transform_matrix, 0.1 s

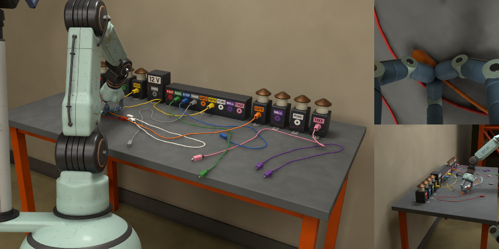R 506 22 10, 38 27 -88, -73 -50 -47, 3, tips 0 -10 128, 8 2 132, -9 2 132. Base. Camera -1051 -278 582, 93 -1 -37, -1 -100 2
matrix: 0.565 -0.730 0.385 0.506 -0.825 -0.498 0.267 0.022 -0.004 -0.468 -0.884 0.010; gripper: 0.003; thumb: 0.000 -0.010 0.128; index: 0.008 0.002 0.132; middle: -0.009 0.002 0.132
base: 0.000 0.000 0.000

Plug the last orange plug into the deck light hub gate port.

matrix: 0.565 -0.729 0.385 0.506 -0.825 -0.498 0.267 0.022 -0.003 -0.469 -0.883 0.023; gripper: 0.000; thumb: 0.000 -0.009 0.129; index: -0.002 -0.001 0.126; middle: 0.001 0.000 0.126
